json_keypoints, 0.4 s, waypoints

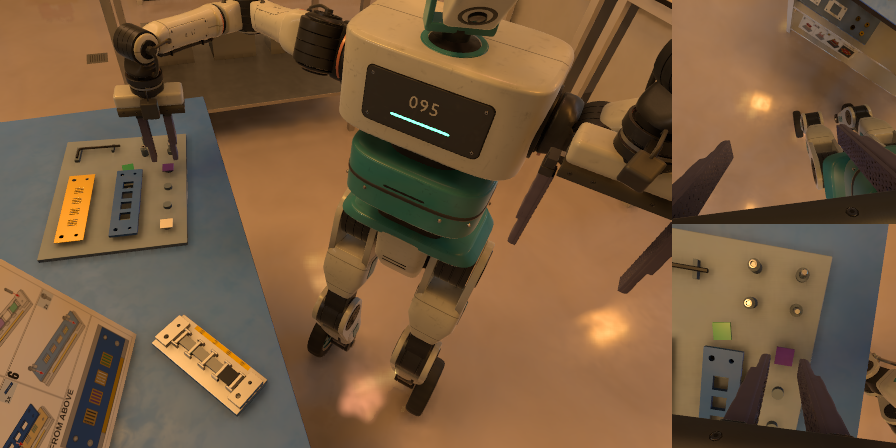R 211 -545 61, 1 0 -100, -70 72 0, 34. L 263 264 315, 0 0 -100, 0 -100 0, 128. Base. Camera 737 162 745, -61 -30 -74, -51 86 7
{"right": {"points": [210.2, -545.1, 180.8, 230.4, -564.0, 60.9, 192.6, -525.3, 60.7]}, "left": {"points": [262.6, 264.2, 435.1, 262.8, 190.1, 315.2, 262.7, 338.1, 315.1]}, "base": [0.0, 0.0, 0.000]}

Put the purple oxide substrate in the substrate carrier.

{"right": {"points": [211.0, -545.3, 149.0, 229.2, -565.1, 28.9, 192.2, -525.7, 29.0]}, "left": {"points": [262.8, 264.2, 435.1, 262.9, 190.2, 315.1, 262.8, 338.2, 315.0]}, "base": [-0.1, 0.0, 0.000]}
